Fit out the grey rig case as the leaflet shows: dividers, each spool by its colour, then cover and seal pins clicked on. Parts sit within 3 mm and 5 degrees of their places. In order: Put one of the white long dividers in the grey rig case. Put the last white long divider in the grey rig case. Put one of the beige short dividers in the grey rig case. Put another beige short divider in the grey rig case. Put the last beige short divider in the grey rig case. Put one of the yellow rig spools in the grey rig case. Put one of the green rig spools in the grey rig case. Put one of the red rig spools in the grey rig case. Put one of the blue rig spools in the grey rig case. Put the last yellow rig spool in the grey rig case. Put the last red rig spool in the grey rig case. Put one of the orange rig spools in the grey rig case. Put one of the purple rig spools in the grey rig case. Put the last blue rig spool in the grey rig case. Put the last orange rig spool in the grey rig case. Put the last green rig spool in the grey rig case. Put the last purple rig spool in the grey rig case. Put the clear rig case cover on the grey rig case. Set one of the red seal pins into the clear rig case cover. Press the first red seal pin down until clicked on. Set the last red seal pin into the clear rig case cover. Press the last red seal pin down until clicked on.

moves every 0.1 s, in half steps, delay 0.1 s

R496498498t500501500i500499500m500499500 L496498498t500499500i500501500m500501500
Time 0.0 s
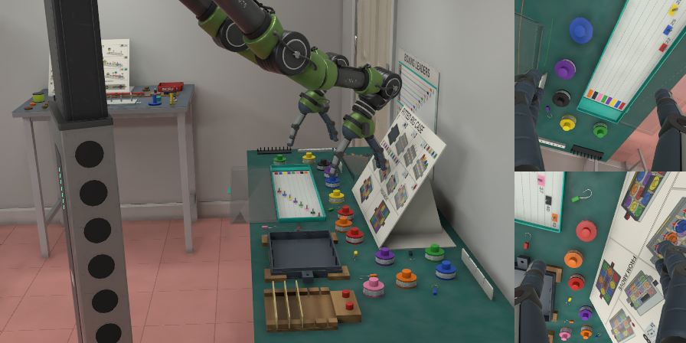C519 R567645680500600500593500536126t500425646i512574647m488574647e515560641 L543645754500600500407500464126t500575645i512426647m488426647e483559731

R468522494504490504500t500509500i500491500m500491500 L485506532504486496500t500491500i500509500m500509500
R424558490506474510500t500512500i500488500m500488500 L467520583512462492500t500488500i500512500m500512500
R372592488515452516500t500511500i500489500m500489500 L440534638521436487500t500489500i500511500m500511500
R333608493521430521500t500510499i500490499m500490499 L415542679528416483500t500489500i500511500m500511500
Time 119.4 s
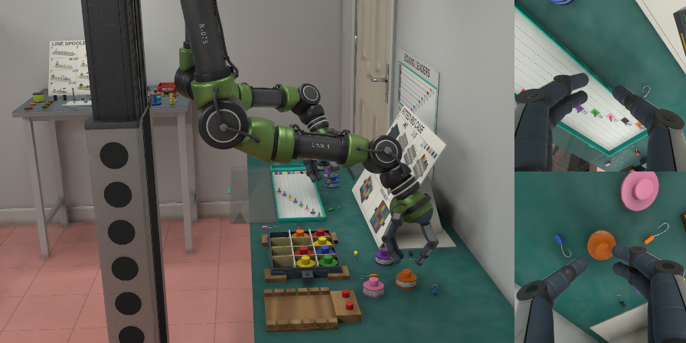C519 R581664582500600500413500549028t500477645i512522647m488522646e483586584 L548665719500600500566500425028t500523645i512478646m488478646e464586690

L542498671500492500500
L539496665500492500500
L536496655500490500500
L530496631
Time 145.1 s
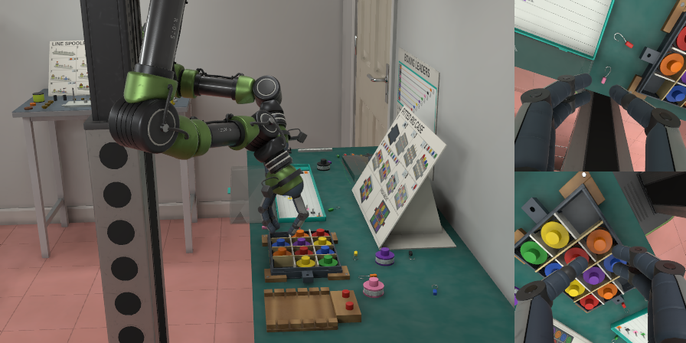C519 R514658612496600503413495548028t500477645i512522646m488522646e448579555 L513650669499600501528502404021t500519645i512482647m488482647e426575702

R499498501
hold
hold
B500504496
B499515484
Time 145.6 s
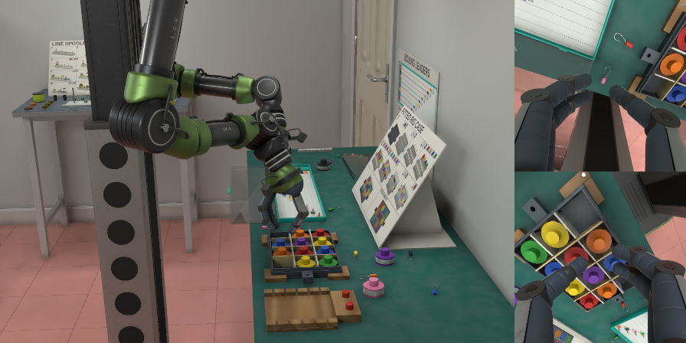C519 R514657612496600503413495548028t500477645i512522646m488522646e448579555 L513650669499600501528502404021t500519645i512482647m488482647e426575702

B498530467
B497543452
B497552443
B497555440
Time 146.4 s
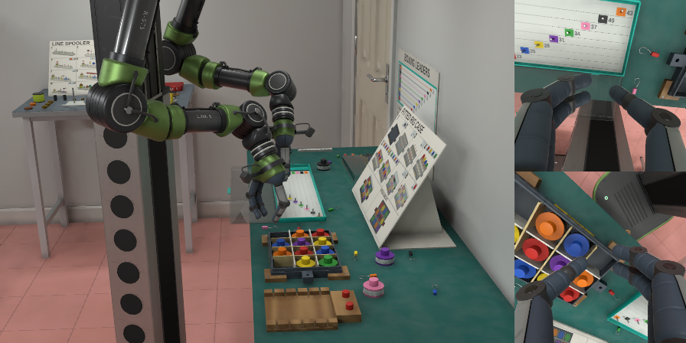C519 R506657631497600503428496569028t500477645i512522646m488522646e428579589 L519650687500600501503501400021t500519645i512482647m488482647e442575737

hold
hold
hold
hold
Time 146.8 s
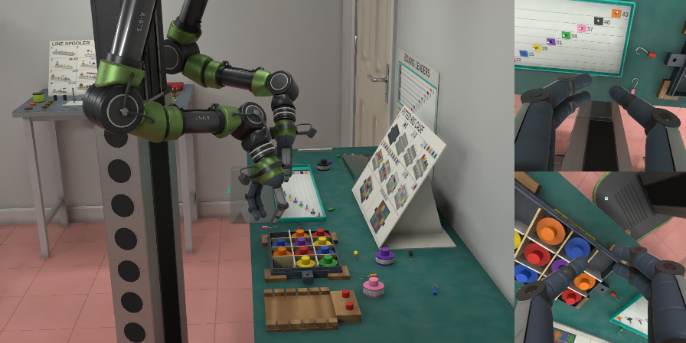C519 R505658629497600504428495570028t500477645i512522646m488522646e426579592 L519650684500600502501502400021t500519645i512482647m488482647e444575741

hold
hold
hold
hold
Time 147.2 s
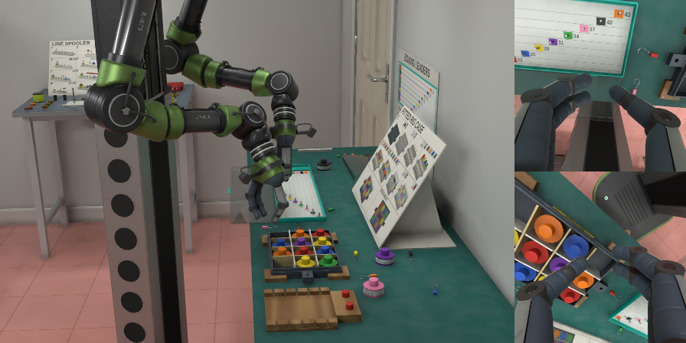C519 R505657631497600504428495570028t500477645i512522646m488522646e427579592 L519650686500600501502501400021t500519645i512482647m488482647e444575740

hold
hold
hold
hold
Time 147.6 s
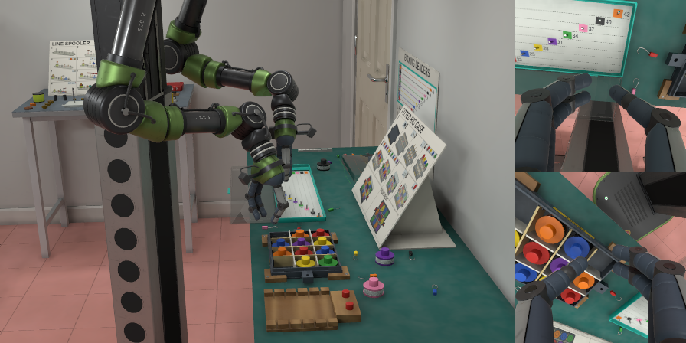C519 R505657630497600504428495570028t500477645i512522646m488522646e427579592 L519650685500600502502502400021t500519645i512482647m488482647e444575740

R516496478500504500500 L518502514507488505500t500504500i500496500m500496500
R533492450499508499500 L538504525512476511500
R556486413499512499500 L565506541522458518500
R574484387497516497500 L586508555528446523500
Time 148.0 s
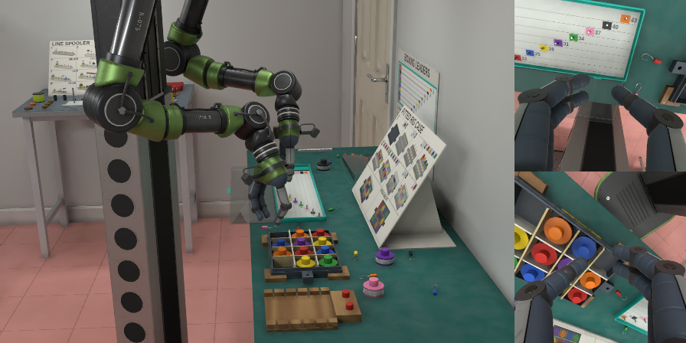C519 R508657626497600504430495571028t500477645i512522646m488522646e425579594 L522650688496600505509505401027t500522645i512479647m488479647e445576738

R586480365495518497500 L601508569534436526500
R594480356495520497500 L603510583537432526500
R593478354493520495500 L591512609534432523500
R588478361493518495500 L568514637530434519500
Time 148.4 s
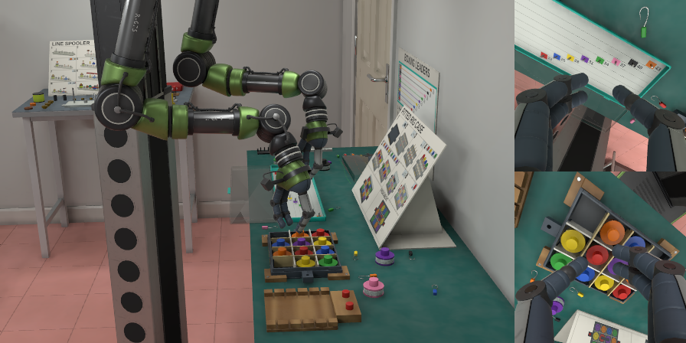C519 R522654606498600503437496578028t500477645i512522646m488522646e426581609 L537652699478596518539525411028t500523645i512478647m488478647e457582728

R573482380495516497500 L535514661519442510500
R555484406495512497500 L502516674511452501500
R533490441496508498500 L476516678505462490500
L459518677501470486500
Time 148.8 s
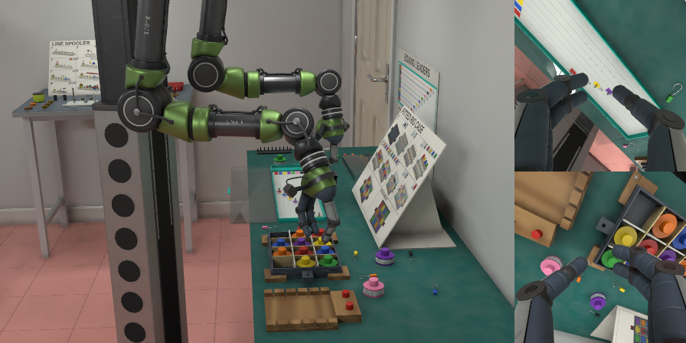C519 R534651587500600501444499583028t500477645i512522646m488522646e438585616 L543654724467593518562536430028t500523645i512478647m488478647e465585720

L451518677500476482500
R500498497 L447520675497480479500
L444522675496482477500
L443522674494482476500
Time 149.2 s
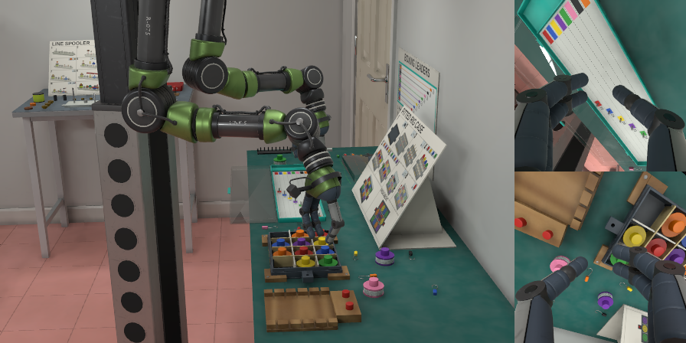C519 R535651585500600500445500583028t500477645i512522646m488522646e441585616 L536657752474596511575527440028t500523645i512478647m488478647e465584710

L441524675493484474500
L440522673492484473500
L441522669492486473500
L443520659493486474500
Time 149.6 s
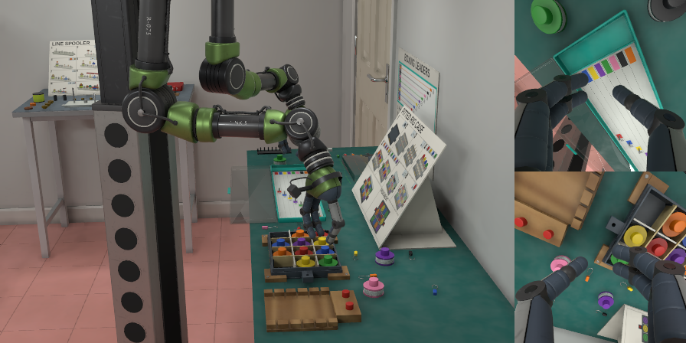C519 R535651585500600500445500583028t500477645i512522646m488522646e441585616 L527661779487599504583513446028t500523645i512478647m488478647e477586711

L451518634494490478500
L460514605497492484500
L475508565498494491500
L485502532
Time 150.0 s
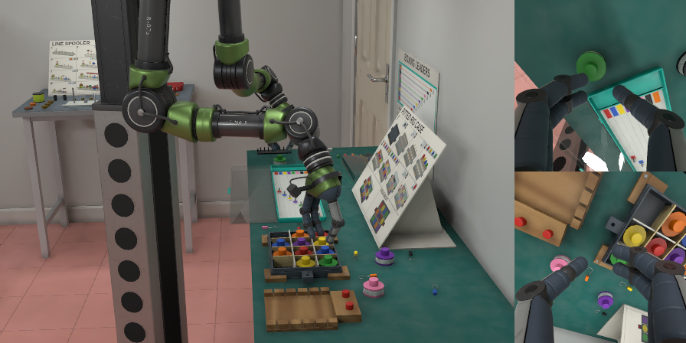C519 R535651585500600500445500583028t500477645i512522646m488522646e441585616 L520664800499600500587501451028t500523645i512478647m488478647e485586726

hold
L497498503501500499500
hold
hold
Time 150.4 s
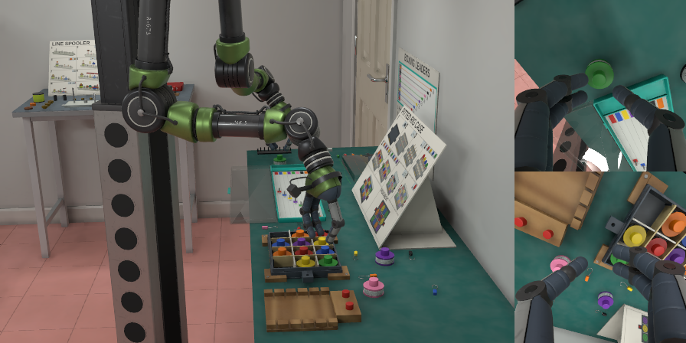C519 R535651585500600500445500583028t500477645i512522646m488522646e441585616 L519665802500600500588500452028t500523645i512478647m488478647e485586730

hold
hold
hold
L499498496
R497500497
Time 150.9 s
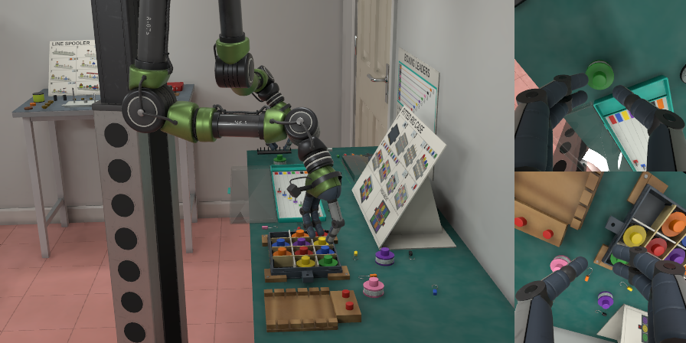C519 R535651585500600500445500583028t500477645i512522646m488522646e441585616 L519665803500600500588500452028t500523645i512478647m488478647e485586730

hold
hold
L499500499
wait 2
L500514500
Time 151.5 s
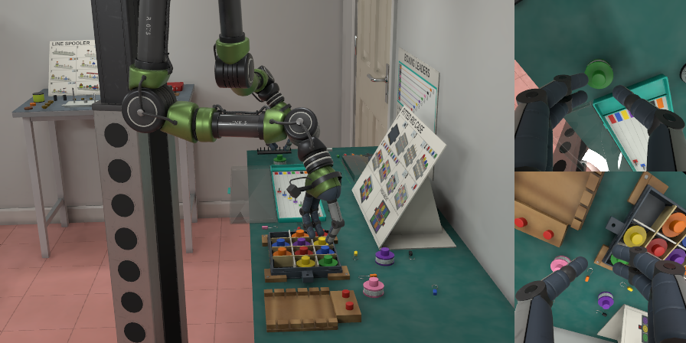C519 R535651585500600500445500583028t500477645i512522646m488522646e441585616 L519665802500600500588500452028t500523645i512478647m488478647e485586730

L500528500
L501538501
L500538500t500497500i500505500m500504500
L500528500t500496500i500506500m500505500
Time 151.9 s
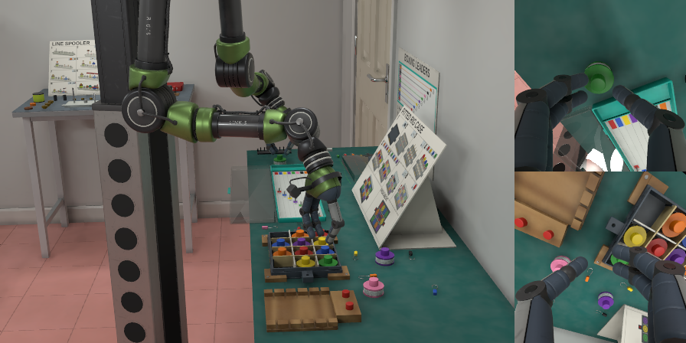C519 R535651585500600500445500583028t500477645i512522646m488522646e441585616 L520669802500600500588500452028t500523645i512478647m488478647e485586731

L500516500500500500500
Lt500496501i500506500m500505500
L497500500t500496501i500506500m500505500
Lt500496500i500506500m500505500
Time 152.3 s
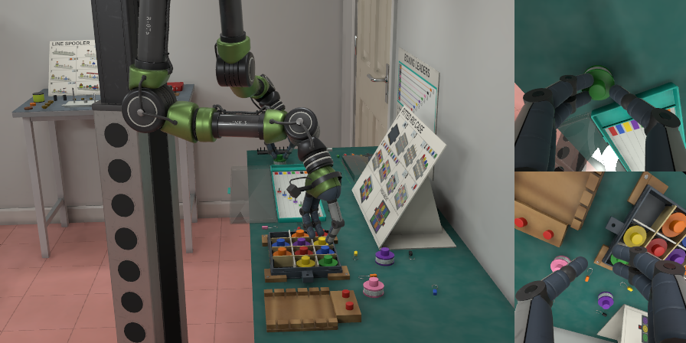C519 R535651585500600500445500583028t500477645i512522646m488522646e441585616 L520672802500600500588500452018t500519646i512485647m488483647e486586732

Lt500494500i500506500m500505500
Lt500499500i500506500m500505500
Lt500496499i500503499m500502499
Lt500491496i500507496m500506497
Lt500484493i500510495m500510496
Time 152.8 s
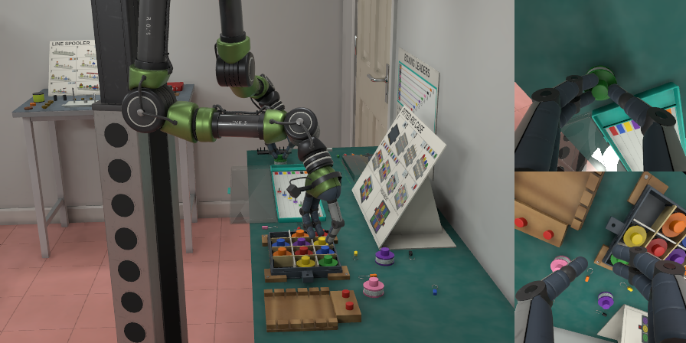C519 R535651585500600500445500583028t500477645i512522646m488522646e441585616 L520672802500600500588500452012t500517646i512489648m488487647e486586732

Lt500484492i500511494m500511495
Lt500485493i500512495m500512495
Lt500486494
L500496497
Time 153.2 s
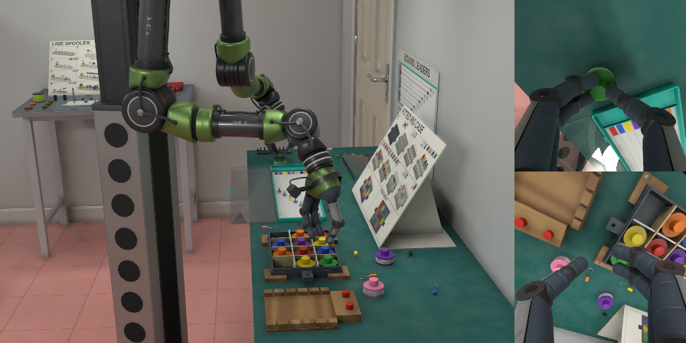C519 R535651585500600500445500583028t500477645i512522646m488522646e441585616 L520672802500600500588500452009t500514645i512489646m488487646e486586732

L507476493500506500500
L515452484500514500500
L529440451500530500500
L539442412500544500500
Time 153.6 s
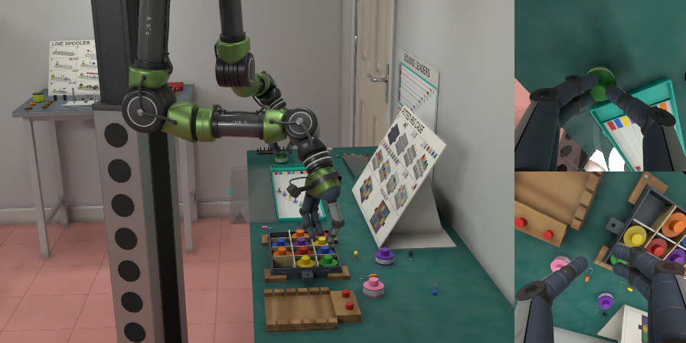C519 R535651585500600500445500583028t500477645i512522646m488522646e441585616 L521668801500600500586500448009t500514645i512489647m488487646e486586731

L546454371500558500500
L548464346500564500500
L547474333500566500500
L545480327499566499500
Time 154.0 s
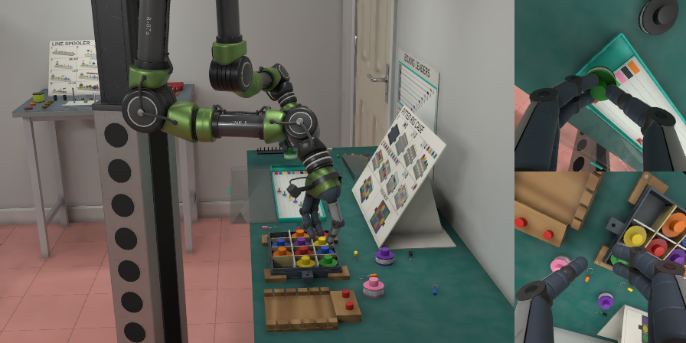C519 R535651585500600500445500583028t500477645i512522646m488522646e441585616 L529660782499600501566501425009t500514645i512489647m488487646e483586720

L543484326499566499500
L542488324499566499500
R499498501 L542488324499566499500
L541488323499566499500
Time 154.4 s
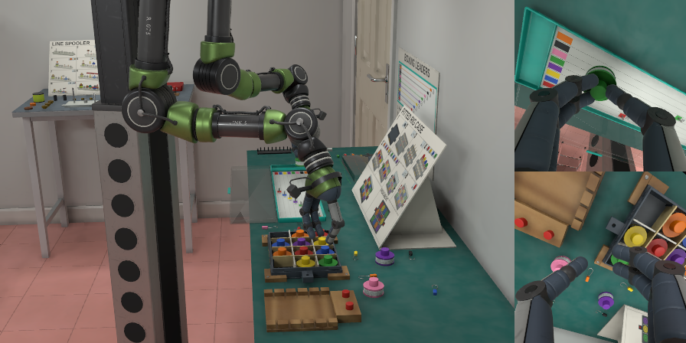C519 R535651585500600500445500583028t500477645i512522646m488522646e441585616 L536658754499600502535502406009t500514645i512489647m488487646e473585709

L539488321497566500500
L535488322497564500500
L524486322497562500500
L508484319497558500500
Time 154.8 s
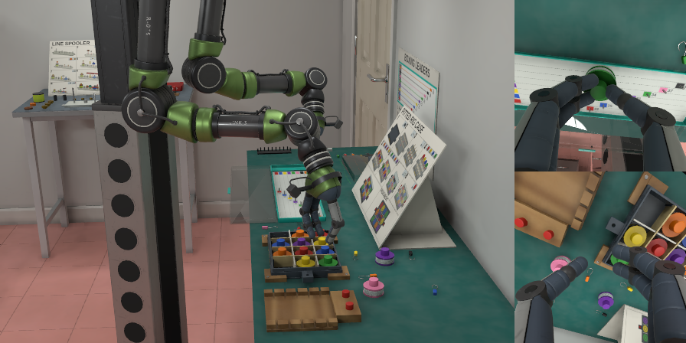C519 R535651585500600500445500583028t500477645i512522646m488522646e441585616 L543656726499600502500502400009t500514645i512489647m488487646e464584712

L488484321496552498500
L470486321496546498500
L450494325494536500500
L436500327494530500500
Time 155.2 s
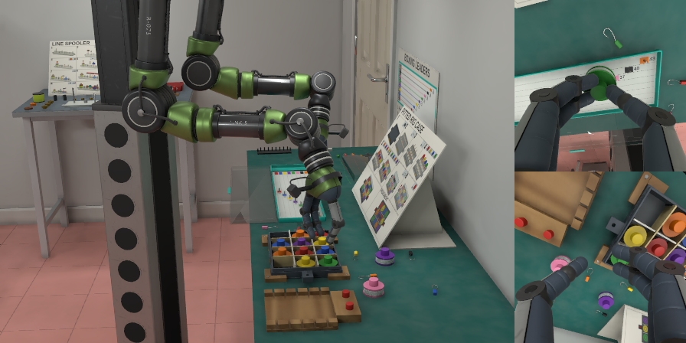C519 R535651585500600500445500583028t500477645i512522646m488522646e441585616 L542654698500600502472502404009t500514645i512489647m488487646e462584721

L425508331496522501500
L421514335496518501500
L418518338496514501500
L415520340496512501500
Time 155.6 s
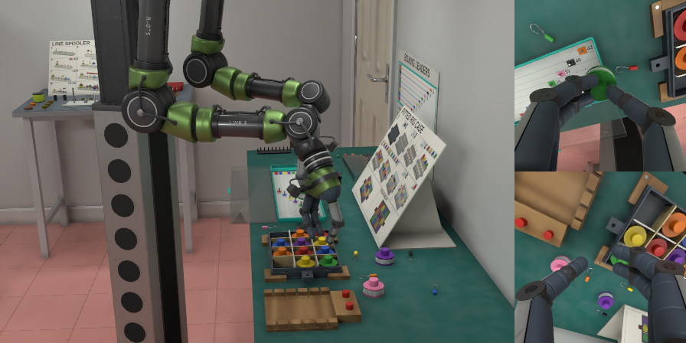C519 R535651585500600500445500583028t500477645i512522646m488522646e441585616 L531655671500600502459502409009t500514645i512489647m488487646e464584731

L415520343496510501500
L417520352496510501500t500487495m500513494
L428518374496508501500
L442514402496506501500
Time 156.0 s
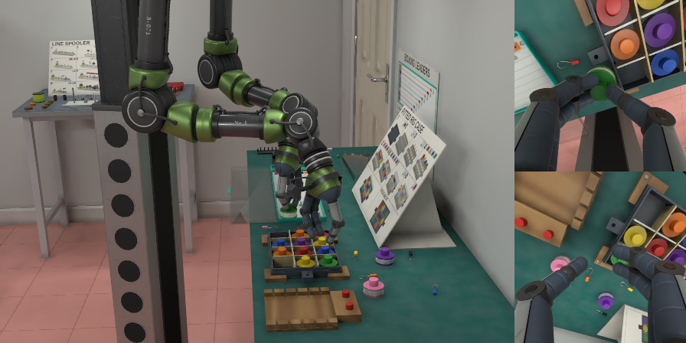C519 R535651585500600500445500583028t500477645i512522646m488522646e441585616 L518658647500600501454501411009t500514645i512489647m488487646e475585731

L464510438
hold
L492502488
hold
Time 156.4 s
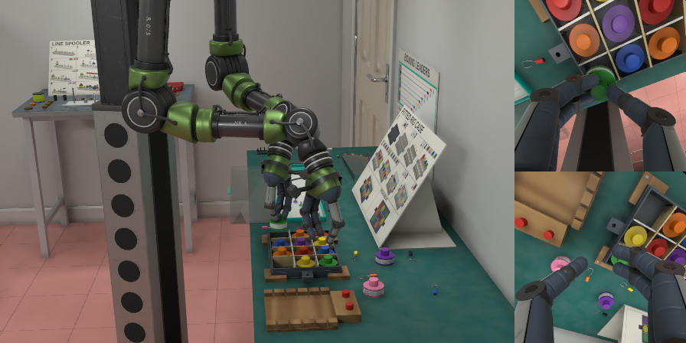C519 R535651585500600500445500583028t500477645i512522646m488522646e441585616 L512660637500600500452500412009t500514645i512490646m488488646e480586726

hold
hold
L503510500503500497500
L503520500506500495500
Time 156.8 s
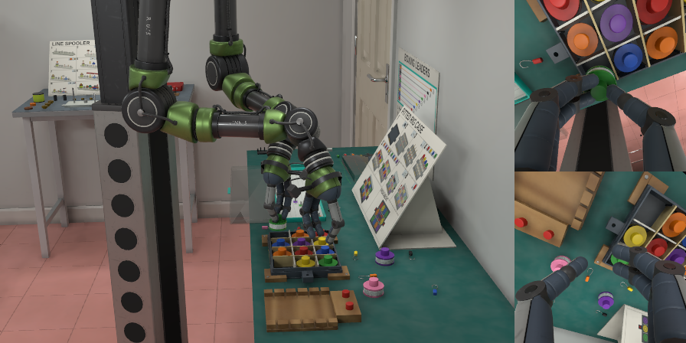C519 R535651585500600500445500583028t500477645i512522646m488522646e441585616 L512660637500600500452500412009t500514645i512490646m488488646e480586726

L503526500
L501526501504500496500
L500528503
L499532501
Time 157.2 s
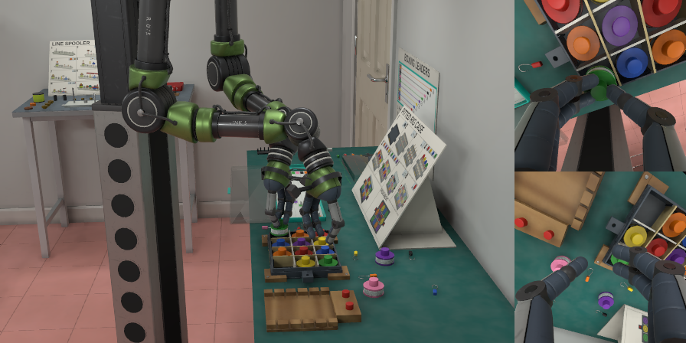C519 R535651585500600500445500583028t500477645i512522646m488522646e441585616 L513664637502600503452503412009t500514645i512490646m488488646e481586725

L499534501
L499534501t500490496i500509496m500510496
L499524501t500497499i500503499m500503499
L499512501500500500500t500501500i500499500m500499500
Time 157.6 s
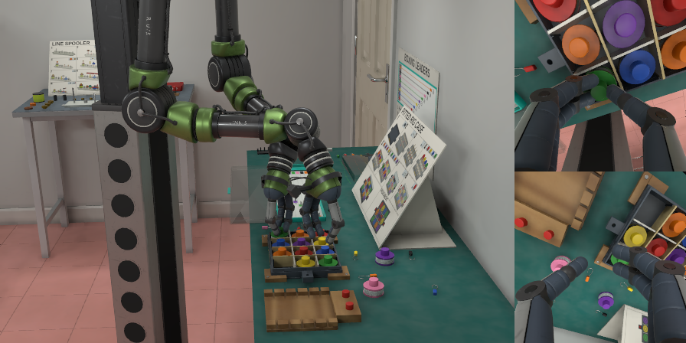C519 R535651585500600500445500583028t500477645i512522646m488522646e441585616 L513669637502600503452504412009t500515645i512490646m488488646e481586723

L499504501t500502500i500498500m500498500
Lt500503500i500497500m500497500
Lt500503500i500497500m500497500
Lt500503500i500497500m500497500
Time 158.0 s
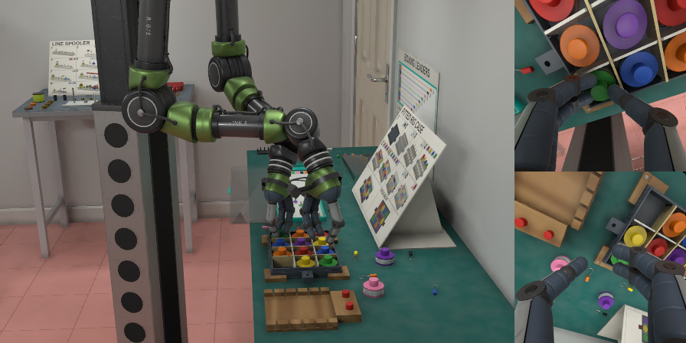C519 R535651585500600500445500583028t500477645i512522646m488522646e441585616 L513670637502600503452504412014t500517645i512487647m488485646e482586723

Lt500503500
L497498500t500503500
L497490500
L497480500t500503501
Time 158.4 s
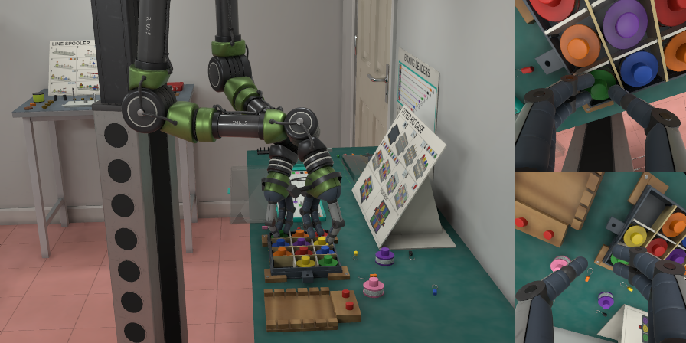C519 R535651585500600500445500583028t500477645i512522646m488522646e441585616 L513670637502600503452504412018t500518644i512485647m488482646e482586723

L499480501t500503501
Lt500499501i500497500
hold
Lm500499500
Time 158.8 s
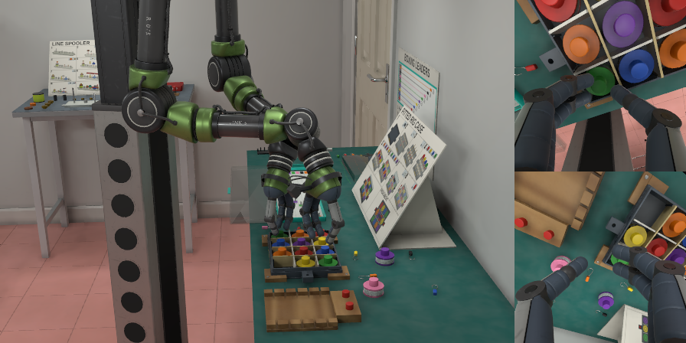C519 R535651585500600500445500583028t500477645i512522646m488522646e441585616 L513668637502600503452504412020t500520645i512483647m488482646e481586723

hold
hold
R520506514500504500500 L510484515500492500500t500504500i500496500m500496500
R542514530500510500500 L525470537500480500500
R575524549500516500500 L551462573500460500500
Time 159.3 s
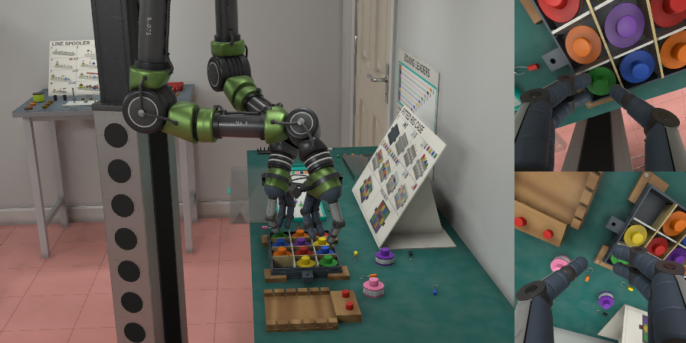C519 R536651585500600500446500584028t500477645i512522646m488522646e441585616 L514667638502600503454504412023t500521646i512480647m488480646e481586724

R597532564500522500500 L573464604500442500500
R617538575500526500500 L590466626500428500500
R627540583500528500500 L598466638500422500500
R625540581500528500500 L602464645501418499500
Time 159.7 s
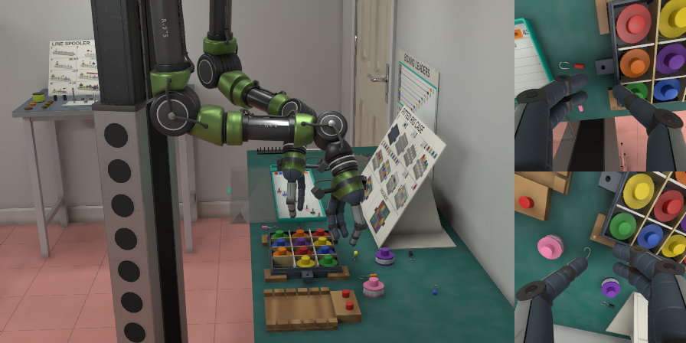C519 R552657595500600500456500590028t500477645i512522646m488522646e456586613 L525661653500600503483503402028t500523646i512478647m488478647e474585731

R619538577500526500500 L603464647501418499500
R597530564499522499500 L603464647503418497500
R573522550499516499500 L603464647503418497500
R545512530 L602464645503416497500
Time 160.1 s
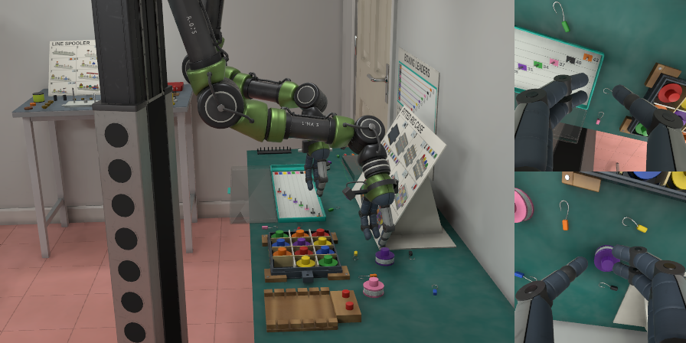C519 R570663607500600500469500595028t500477645i512522646m488522646e480583615 L542655676498600503527503404028t500523646i512478647m488478647e463584732

R522506516501504499500 L600466646503418497500
L598470651503422497500
L592474656501428499500
L584480661500436497500
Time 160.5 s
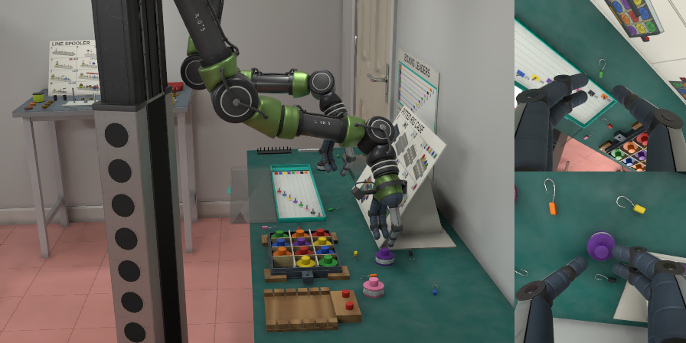C519 R574664610500600500472500596028t500477645i512522646m488522646e488581617 L557650699497600502566503425028t500523646i512478647m488478647e462584724

L578486666502444496500
L570494670502450496500
L564502673503456497500
L563512671503456497500
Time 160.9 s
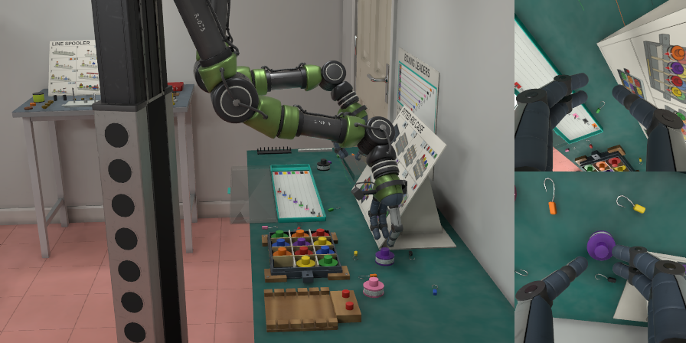C519 R574664610500600500472500596028t500477645i512522646m488522646e488581617 L570648725498600500586502448028t500523646i512478647m488478647e469585718

L565522667503454497500
L569534663500450497500
L574544659500446497500
L574552651501446499500
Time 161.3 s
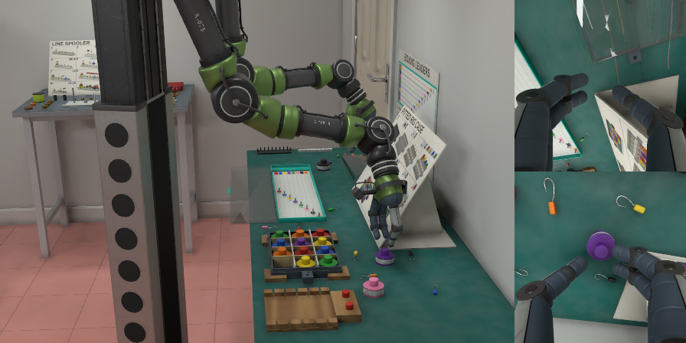C519 R574664610500600500472500596028t500477645i512522646m488522646e488581617 L580652751499600500596501472028t500523646i512478647m488478647e483586721

L572554639501446499500
L561548617501454499500
L548538591501462499500
L531524556
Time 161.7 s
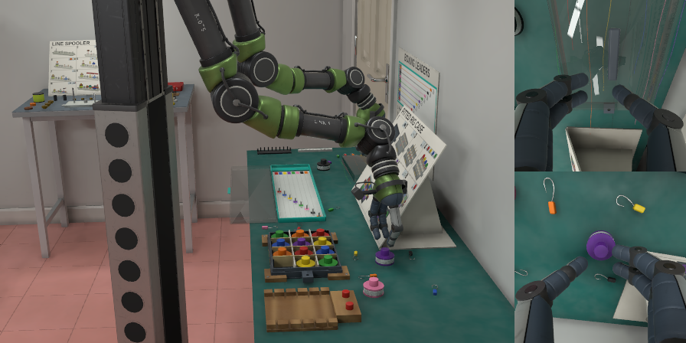C519 R574664610500600500472500596028t500477645i512522646m488522646e488581617 L591661773499600499600501499028t500523646i512478647m488478647e500584730

hold
hold
L499498501501498499500
hold
